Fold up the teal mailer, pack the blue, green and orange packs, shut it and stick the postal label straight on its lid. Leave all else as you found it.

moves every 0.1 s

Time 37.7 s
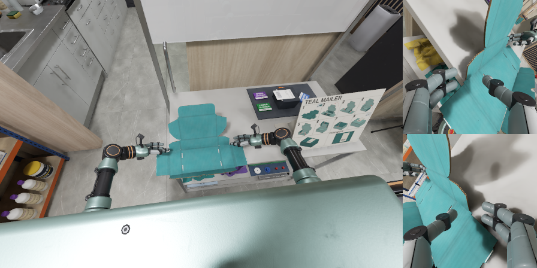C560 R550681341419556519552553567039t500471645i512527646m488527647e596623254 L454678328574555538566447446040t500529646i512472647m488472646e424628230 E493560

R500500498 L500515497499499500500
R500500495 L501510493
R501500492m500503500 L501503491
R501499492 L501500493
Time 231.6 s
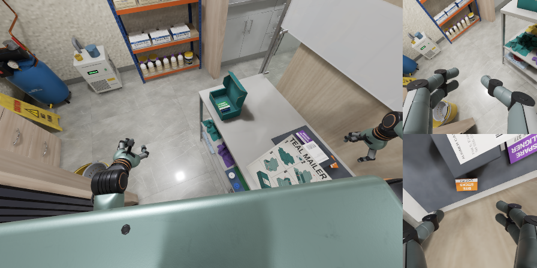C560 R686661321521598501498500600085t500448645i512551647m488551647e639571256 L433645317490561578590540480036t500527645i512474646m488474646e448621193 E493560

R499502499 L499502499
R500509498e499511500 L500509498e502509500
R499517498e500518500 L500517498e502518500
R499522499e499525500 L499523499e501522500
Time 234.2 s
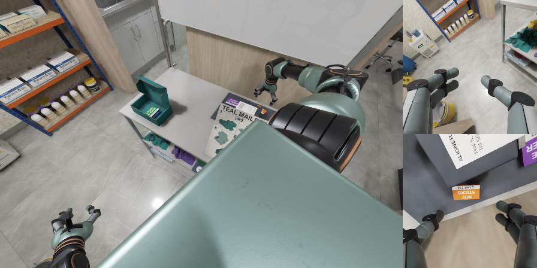C558 R598661411516598513439500579085t500448645i512551647m488551647e599572331 L398646258445561557584540538036t500527645i512474646m488474646e483622167 E457558

hold
R504514497500501500500
R508531496
R506540496
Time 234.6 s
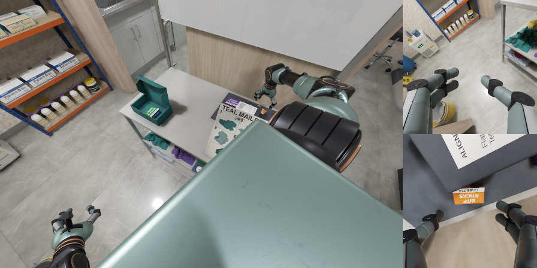C558 R600670410516598512440500580085t500448645i512551647m488551647e597580330 L398645258445561557584540538036t500527645i512474646m488474646e483622167 E457558

R502538498
R499531498
R499519499
R500508499
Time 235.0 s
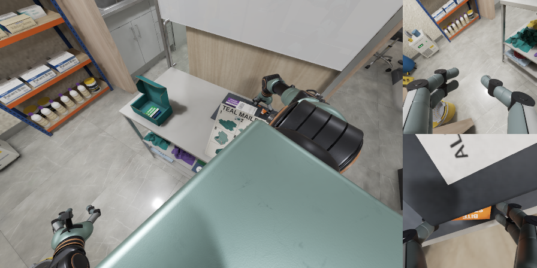C558 R601682410516598512439500580085t500448645i512550646m488551647e588592330 L398646258445561557584540538036t500527645i512474646m488474646e483622167 E457558

hold
hold
Rt500505500i500495500m500496500
Rt500513500i500488500m500488500
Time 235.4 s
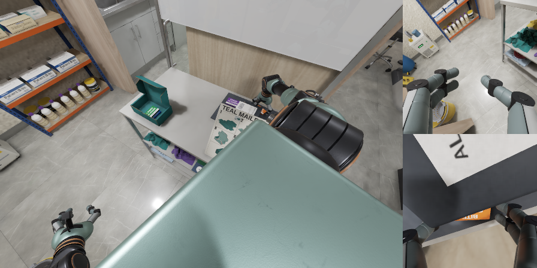C558 R600682411516598513439499580084t500449645i512550646m488550647e588592330 L398646258445561557584540538036t500527645i512474646m488474646e483622168 E457558

Ri500487500m500488500
Ri500487500m500489500
Rt500494501i500494501m500499500
Rt500502500i500494500m500493499
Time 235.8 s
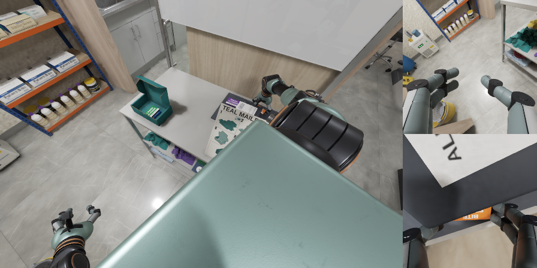C558 R600682411516598513439499580069t500457646i512544646m488542647e588592330 L398646258445561557584540538036t500527645i512474646m488474646e484622168 E457558

Rt500514498i500489499m500486498
Rt500526495i500477497m500478496
hold
Rt500525494i500479497m500475495
Rt500523495i500481498m500477496
Rt500521496i500482498m500478497
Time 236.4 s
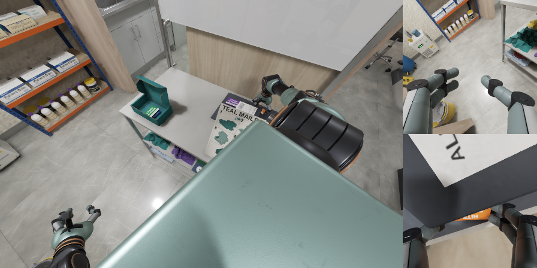C558 R600682411516598513439499579063t500460645i512540646m488538646e588592330 L398646258445561557584540538036t500527645i512474646m488474646e483622168 E457558

Rt500520496i500483498m500480497
R501499497t500518497i500484498m500481497
R501489498i500485498
R501475498t500517497m500482497
R500461498m500488498 L500500499
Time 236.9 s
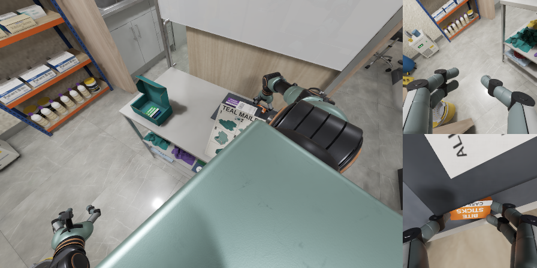C558 R601677410516598513440500580061t500460645i512541646m488534646e592588329 L398646258445561557584540538036t500527645i512474646m488474646e483622167 E457558

R496454496500500500500t500515498i500485499m500489499
R485458495t500514498i500486499m500490499
R473468493500498500500t500513498
R461477492500497500500i500487498
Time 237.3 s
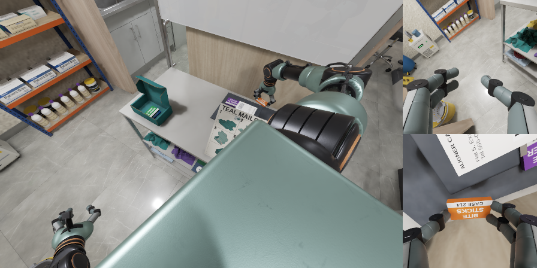C558 R596662410517598513439500579061t500460645i512541647m488534646e600567332 L397646258445561557584540538036t500527645i512474646m488474646e483622168 E457558

R453484490499497500500t500512499m500491499
R452488490500497501500
R453488490500496501500
R454488489500496500500
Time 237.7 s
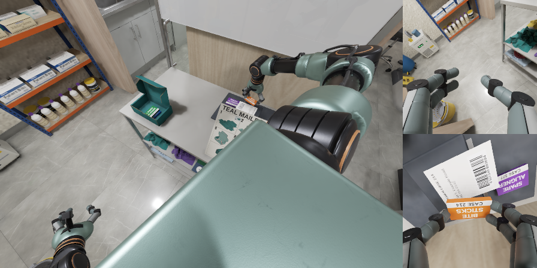C558 R575655405516598514435500576061t500459645i512540647m488534647e599561334 L398646258445561557584540538036t500527645i512474646m488474646e484622168 E457558

R451487490500496500500
R453487491501496499500
R452488491501496500500
R451488490500497500500
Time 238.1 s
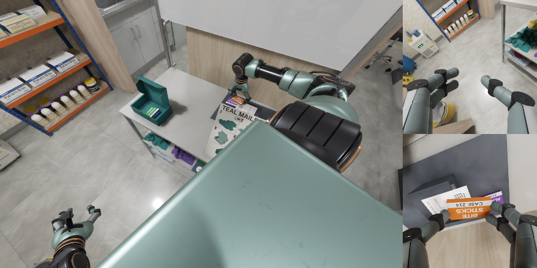C558 R554650401516597516430499572061t500459645i512540647m488534647e595581332 L398646258445561557584540538036t500527645i512474646m488474646e483622168 E457558

R452488490500497499500
R451488490501496499500
R455488491501496500500
R473492494
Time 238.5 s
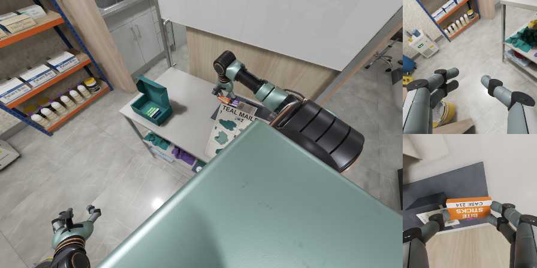C558 R536646398516597517427500568061t500459645i512540647m488534647e580599331 L398646258445561557584540538036t500527645i512474646m488474646e484622168 E457558

R491497497
R500499498
hold
hold
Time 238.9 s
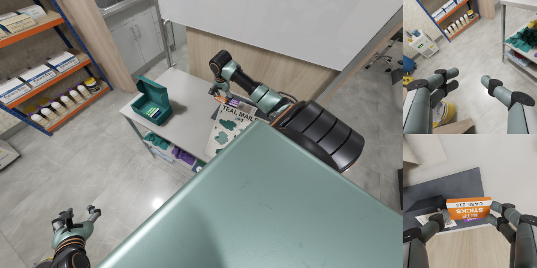C558 R531645397515597517426499568061t500459645i512540647m488534647e577601331 L398646258445561557584540538036t500527645i512474646m488474646e484622168 E457558

hold
R500499499
hold
R501499498
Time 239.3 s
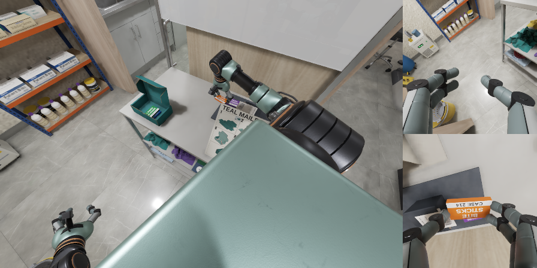C558 R532645397515597517426500568061t500459645i512540647m488534647e577601331 L398646258445561557584540538036t500527645i512474646m488474646e484622168 E457558

hold
hold
hold
B503502500
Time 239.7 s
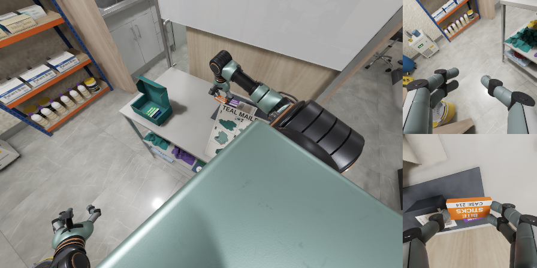C558 R532645397515597517426499568061t500459645i512540647m488534647e577600331 L398646258445561557584540538036t500527645i512474646m488474646e484622168 E457558

B512507500
R499499499 B525514500
L496501500500500499500 B538521500
B547527499
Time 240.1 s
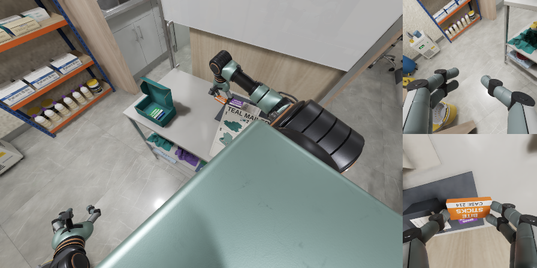C558 R530645398515597518426499568061t500459645i512540647m488534647e575601332 L397645258445561557584540538036t500527645i512474646m488474646e480622168 E457558

B551530499
B551529500
B547526500
B538522500
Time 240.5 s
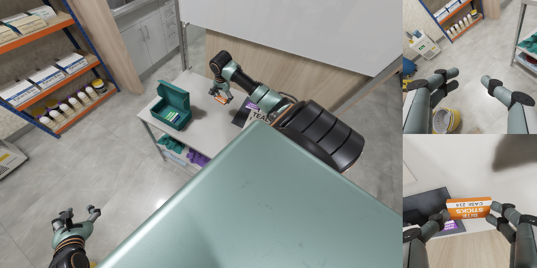C558 R532645397516597517426500568061t500459645i512540647m488534647e579600330 L398646258446562557584539538036t500527645i512474646m488474646e485622168 E457558

B526515500
B513507500
hold
hold
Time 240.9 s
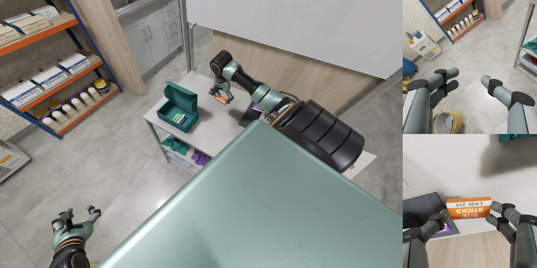C558 R533645397516597517426500568061t500459645i512540647m488534647e580600330 L399646258446562557584539538036t500527645i512474646m488474646e486622167 E457558

hold
hold
hold
hold
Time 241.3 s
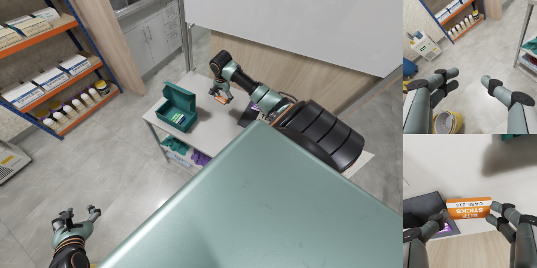C558 R531645397515597517426499568061t500459645i512540647m488534647e577601331 L398645258446562557584539538036t500527645i512474646m488474646e483622168 E457558

hold
hold
hold
R492501481495499504500
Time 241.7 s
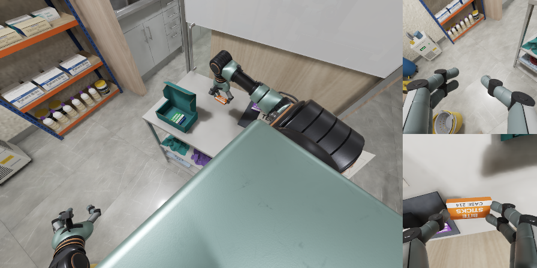C558 R532645397515597517426499568061t500459645i512540647m488534647e577600331 L398646258446562557584539538036t500527645i512474646m488474646e483622168 E457558

R482503465490498508500
R479504458489498510500
R479504459489498510500
R476504462488498510500
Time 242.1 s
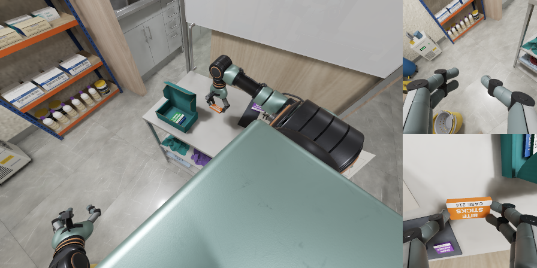C558 R524647381502600503424500565061t500459645i512540647m488534647e582600328 L398646258446562557584539538036t500527645i512474646m488474646e484622168 E457558

R472505468488498510500
R466506474492498506500
R463507479498497502500
R458507484500497500500
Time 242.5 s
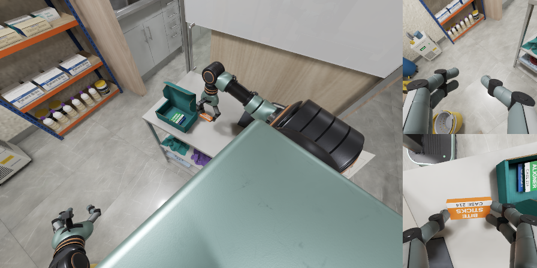C558 R509650370493599492422500563061t500459645i512540647m488534647e572610324 L398646258446562557584539538036t500527645i512474646m488474646e483622168 E457558

R456507489500497500500
R454508494501496500500
R455508498502496499500
R458507505504497497500
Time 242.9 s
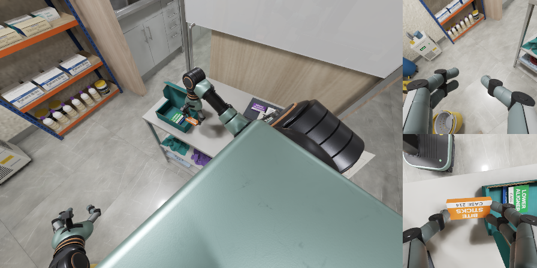C558 R491654367494600492419500558061t500459645i512540647m488534647e547620318 L398646258446562557584539538036t500527645i512474646m488474646e484622168 E457558

R461505511507498496500
R463505518510498494500
R465505524513498492500
R466504529514498491500
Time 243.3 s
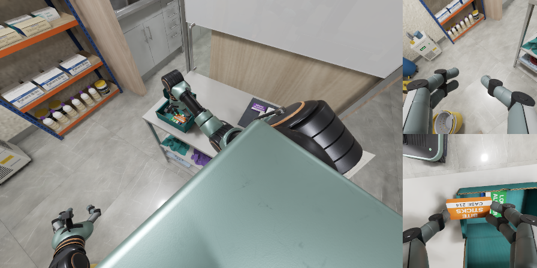C558 R474657375504600505417500556061t500459645i512540646m488534647e524619315 L398646258446562557584539538036t500527645i512474646m488474646e484622168 E457558

R470505530513498492500
R479513529510498494500
R489523526
R498534518
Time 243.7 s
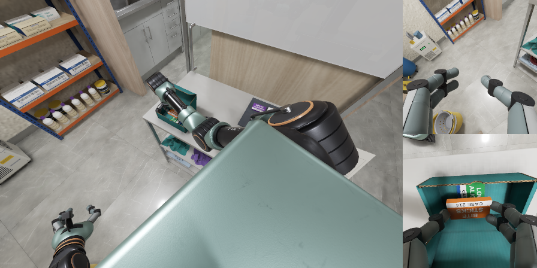C558 R465663387513598518416501553061t500459645i512540646m488534647e511611318 L398646258446562557584539538036t500527645i512474646m488474646e485622168 E457558

R503539509500500502500
R504531502
R503517500t500510499i500491499m500494499
R502506500t500503500i500497500m500498500
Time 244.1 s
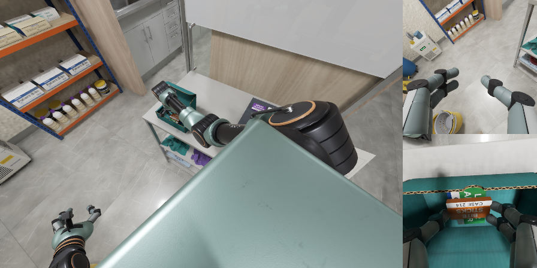C558 R465676390511598517415500553062t500459645i512540647m488534647e510610320 L398646258446562557584539538036t500527645i512474646m488474646e484622168 E457558

Rt500499500i500501500m500501500
R501500499t500498500i500502500m500502500
Rt500497500i500503500m500504500
Rt500496500i500504500m500505500
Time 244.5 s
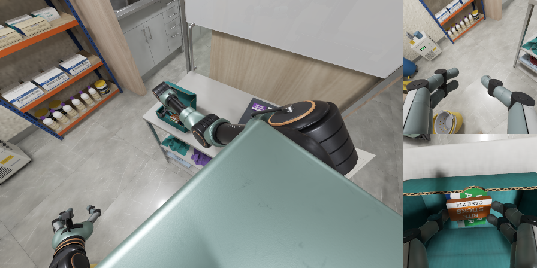C558 R465677390511598518415500553066t500456646i512543647m488536647e511610320 L398646258446562557584539538036t500527645i512474646m488474646e484622168 E457558

Rt500495500i500506500m500513500
Rt500497500i500504500m500510500
Ri500501500
Rm500502500
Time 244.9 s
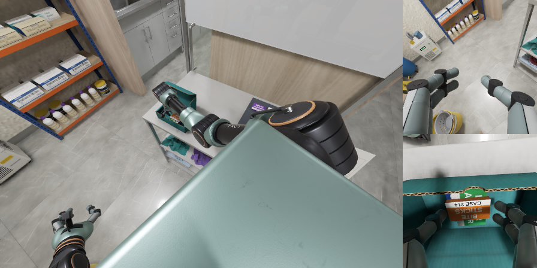C558 R465677390511598517416500553078t500452646i512547647m488547647e511610320 L398646258446562557584539538036t500527645i512474646m488474646e484622168 E457558

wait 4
R501498500
hold
hold
hold
Rt500493500i500506500m500506500
R501498499
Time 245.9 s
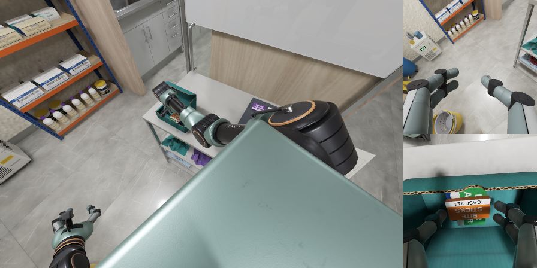C558 R465677390511598517416500553078t500452646i512547647m488547647e511610320 L398646258446562557584539538036t500527645i512474646m488474646e484622168 E457558

R502497499
R502497498t500498500
R501492499
R501486499
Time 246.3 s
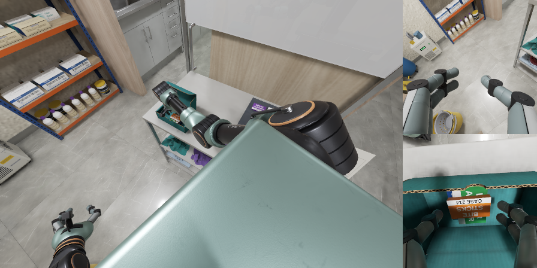C558 R465675390511598517416500553090t500446646i512553647m488553647e511610320 L398646258446562557584539538036t500527645i512474646m488474646e484622168 E457558

R501483499
R501484499
R501490499
hold
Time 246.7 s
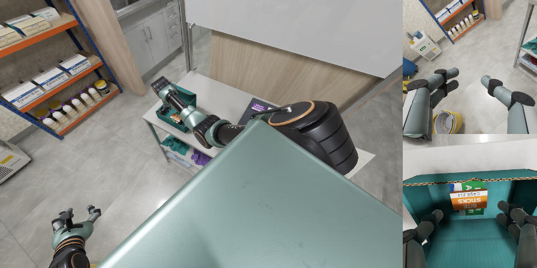C558 R465669390511598518415500553090t500446646i512553647m488553647e512611320 L398646258446562557584539538036t500527645i512474646m488474646e484622168 E457558

hold
hold
R497480491503500498500
R494465482504499498500t500506500i500496500m500496500
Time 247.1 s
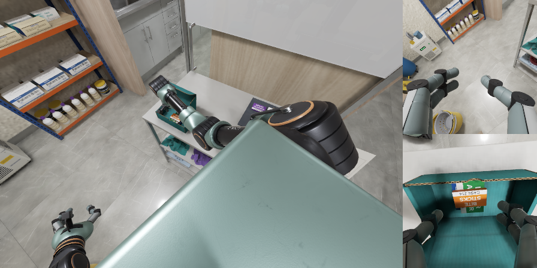C558 R465666388512597519415500553090t500446646i512553647m488553647e511612318 L398646258446562557584539538036t500527645i512474646m488474646e484622167 E457558

R496468474501495503500t500513500i500488500m500489500
R502481471498490507500m500488500
R505489469496487510500i500488500m500488500
R506492468494486512500t500504500i500488500m500488500
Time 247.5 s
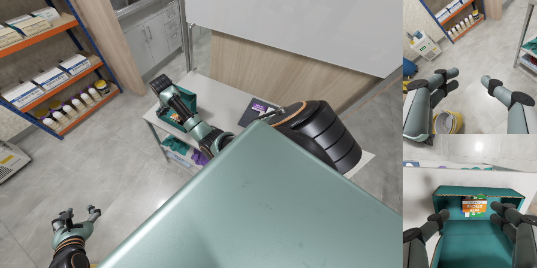C558 R465656375498598518409491540065t500458646i512540647m488540647e517619310 L398646258446562557584539538036t500527645i512474646m488474646e484622168 E457558

R506493467494486512500t500503500i500489500m500489500
R506492465494486512500t500506500i500495500m500495500
R505492465494486512500t500503500i500499500m500499500
R505493466494486512500t500507499i500495499m500495499
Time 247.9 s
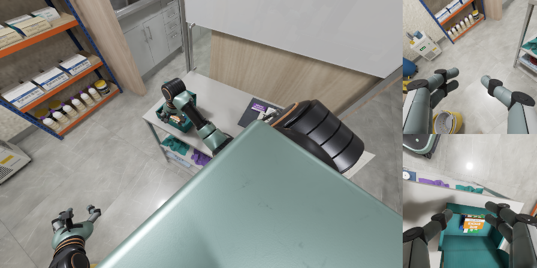C558 R466653361478597507405477522053t500463646i512533647m488533647e530625304 L398646258446562557584539538036t500527645i512474646m488474646e484622168 E457558

R505493466494486512500t500503500i500497500m500497500
R506493466494486511500t500505500i500498500m500498500
R506493466494486512500t500508499i500495499m500494499
R505493466494486512500t500503500i500501500m500501500
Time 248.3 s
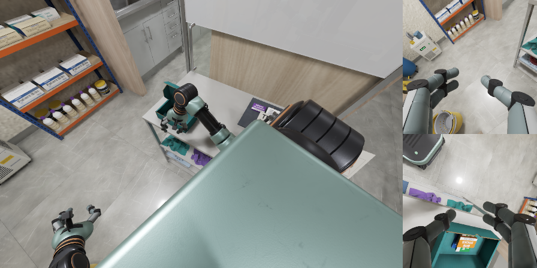C558 R468651348464593495407464507044t500468645i512529646m488529646e543628301 L398646258446562557584539538036t500527645i512474646m488474646e484622168 E457558

R505493465494486512500i500501500m500501500
R505493466494486512500
R505493467495486512500
R505493466495486512500t500499500
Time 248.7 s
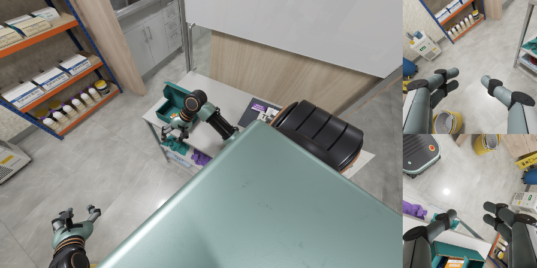C558 R470648333451584479415448491043t500470645i512530646m488530646e556627298 L398646258446562557584539538036t500527645i512474646m488474646e484622168 E457558

R505493466494486512500
R504494468494487511500
R503496480496492507500
hold
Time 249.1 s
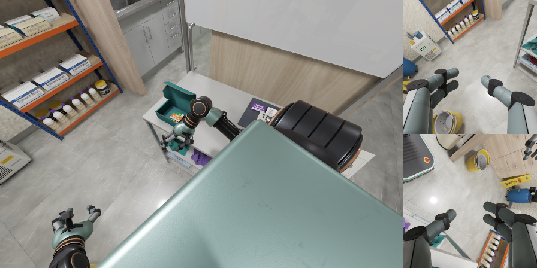C558 R471645321444575465426436482044t500469645i512530646m488530646e564626296 L398646258446562557584539538036t500527645i512474646m488474646e483622168 E457558

hold
hold
hold
hold
R500500499
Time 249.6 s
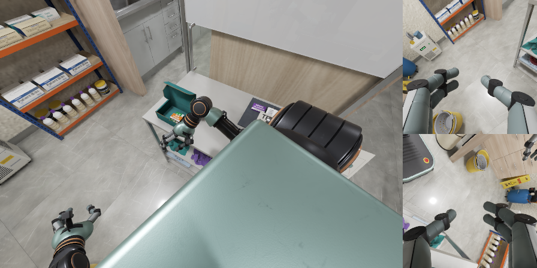C558 R471645320444574464426435482044t500469645i512530646m488530646e564626296 L398646258446562557584539538036t500527645i512474646m488474646e484622168 E457558

hold
hold
hold
B501501498
B503504493
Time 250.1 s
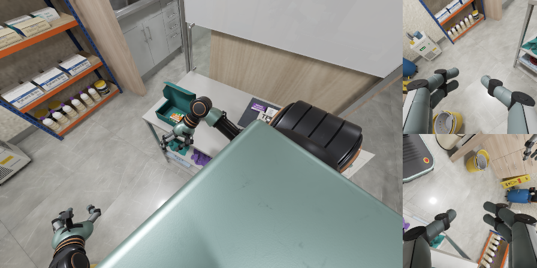C558 R471646320444574464426435482044t500469645i512530646m488530646e564626296 L398646258446562557584539538036t500527645i512474646m488474646e484622168 E457558

B507507485
B512512477
B516516470
B519519462
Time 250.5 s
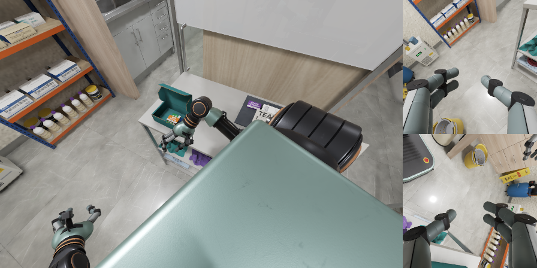C558 R471645320444574464426435482044t500469645i512530646m488530646e564626297 L398645258445562557584539538036t500527645i512474646m488474646e485622168 E457558

B522522455
B527526448
B530528442
B532530437
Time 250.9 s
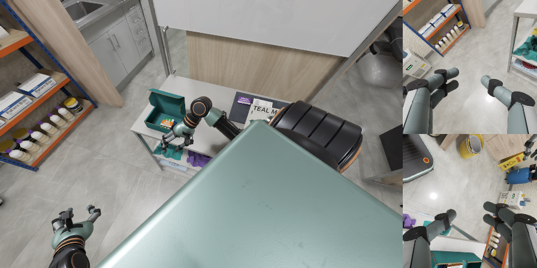C558 R471645321444574464426435482044t500469645i512530646m488530646e565626297 L398646258446562557584539538036t500527645i512474646m488474646e487622168 E457558

B535533430
B538535427
B540536424
B541538421
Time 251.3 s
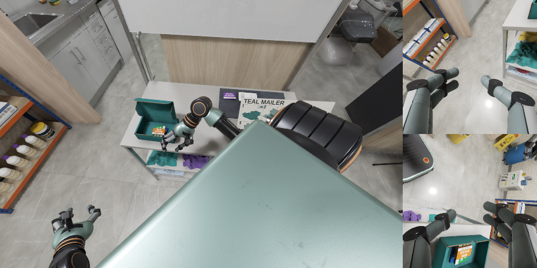C558 R471645321444574464426435482044t500469645i512530646m488530646e565626298 L398646258446562557584539538036t500527645i512474646m488474646e488622168 E457558

B542539418
B543539416
B544539416
B543539417
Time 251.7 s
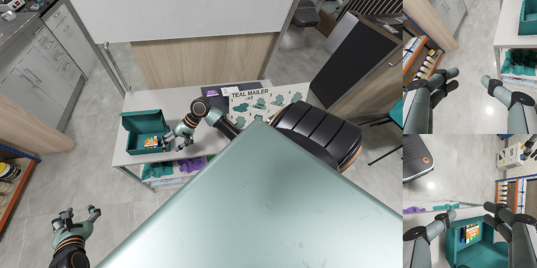C558 R471645321444574464426435482044t500469645i512530646m488530646e565626298 L398646259446562557584539538036t500527645i512474646m488474646e489622168 E457558

B543539417
B543539417
B540537422
B538536425
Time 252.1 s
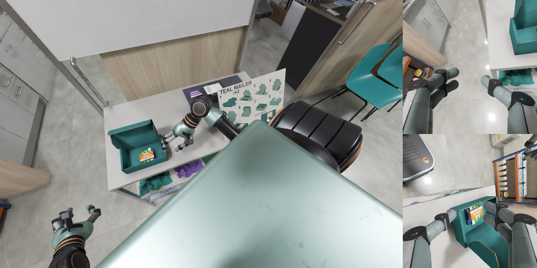C558 R471646321444574464426435482044t500469645i512530646m488530646e566626298 L398646258446562557584539538036t500527645i512474646m488474646e489622168 E457558

B537535427
B534532433
B533530437
B529527443
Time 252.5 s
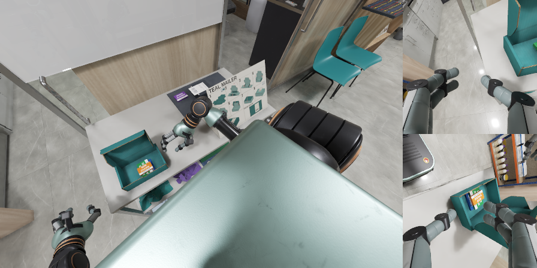C558 R471646321444574464426435482044t500469645i512530646m488530646e565626297 L398646258446562557584539538036t500527645i512474646m488474646e487622168 E457558

B526525449
B522522456
B518518464
B514514472
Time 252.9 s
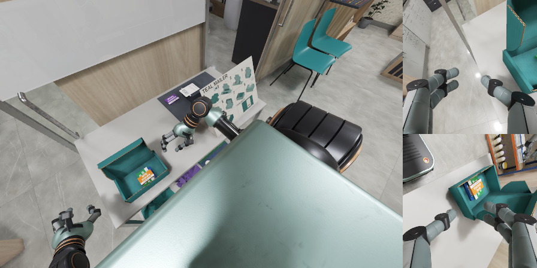C558 R471646320444574464426435482044t500469645i512530646m488530646e565626296 L398646258446562557584539538036t500527645i512474646m488474646e486622168 E457558

B510511478
B506507486
B503503494
hold
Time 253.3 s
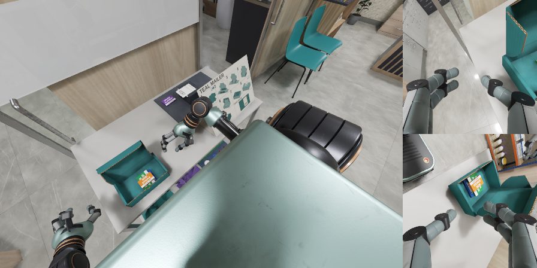C558 R471646320444574464426435482044t500469645i512530646m488530646e565626296 L398646258446562557584539538036t500527645i512474646m488474646e484622168 E457558

hold
hold
hold
hold
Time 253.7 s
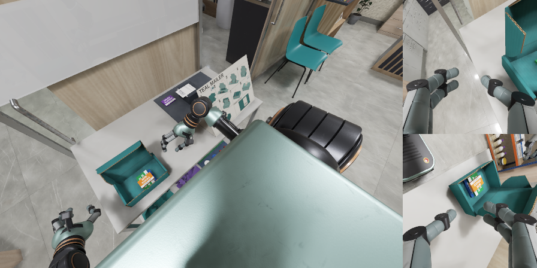C558 R471646320444574464426435482044t500469645i512530646m488530646e564626296 L398646258446562557584539538036t500527645i512474646m488474646e484622168 E457558

E507500
E528500
E560500
E593500
